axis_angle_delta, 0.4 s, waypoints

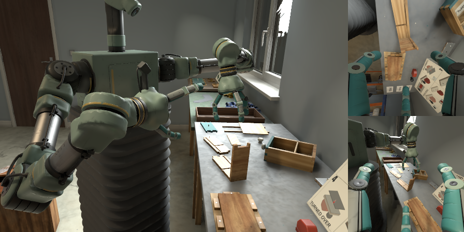R 416 -67 1200, -27 95 -13, 92 21 -34, 142, tips 0 -82 147, 71 41 147, -71 41 147. L 384 269 1091, 24 2 -97, 11 99 5, 117, tips 0 67 147, 58 -33 147, -58 -33 147. Base. Camera 853 -476 1365, -69 65 -31, 68 73 1

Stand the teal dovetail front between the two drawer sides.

right position: 0.0 0.0 0.0; rotation: 0.52 -0.84 -0.15 0.1
left position: -0.2 -0.1 -0.8; rotation: -0.23 0.97 0.00 0.4; thumb: 0.0 0.1 0.0; index: 0.0 -0.1 0.0; middle: 0.0 -0.1 0.0
base: 0.0 0.0 0.0
